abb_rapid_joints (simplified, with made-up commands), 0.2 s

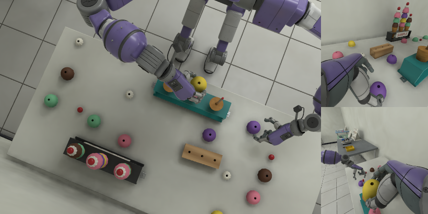R joints 121 40 -72 110 106 -59 38, 433 43 1088, -40 41 -82, 71 70 0, 50, tips 15 12 124, 24 77 125, 7 78 126, -11 43 56. L joints 45 82 -39 91 136 -43 -31, 444 355 814, -15 -56 -82, -96 26 0, 44, tips 15 -6 120, 15 -88 121, 7 -44 74, -10 -40 66. Torso joints 374. Base. Camera 695 16 2256, -12 -5 -99, -37 93 0
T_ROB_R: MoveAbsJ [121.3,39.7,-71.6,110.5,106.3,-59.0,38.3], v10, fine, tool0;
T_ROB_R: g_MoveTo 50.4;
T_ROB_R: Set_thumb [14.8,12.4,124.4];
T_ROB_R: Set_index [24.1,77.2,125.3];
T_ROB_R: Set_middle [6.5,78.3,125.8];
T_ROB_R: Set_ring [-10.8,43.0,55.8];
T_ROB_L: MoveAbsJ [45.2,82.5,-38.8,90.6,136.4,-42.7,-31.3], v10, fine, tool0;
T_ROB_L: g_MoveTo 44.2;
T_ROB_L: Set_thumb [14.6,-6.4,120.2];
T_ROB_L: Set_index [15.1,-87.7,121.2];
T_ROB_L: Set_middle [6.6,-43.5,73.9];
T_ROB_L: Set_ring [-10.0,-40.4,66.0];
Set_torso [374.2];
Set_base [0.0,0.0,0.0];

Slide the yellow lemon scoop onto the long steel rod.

T_ROB_R: MoveAbsJ [120.5,40.0,-71.9,111.0,105.7,-58.4,38.3], v30, fine, tool0;
T_ROB_R: g_MoveTo 35.5;
T_ROB_R: Set_thumb [15.1,24.8,123.3];
T_ROB_R: Set_index [23.5,71.4,124.6];
T_ROB_R: Set_middle [6.3,71.2,124.4];
T_ROB_L: g_MoveTo 43.8;
T_ROB_L: Set_thumb [14.0,-6.3,120.4];
T_ROB_L: Set_middle [6.6,-43.5,74.1];
T_ROB_L: Set_ring [-10.0,-40.4,65.8];
Set_base [0.1,0.1,0.0];
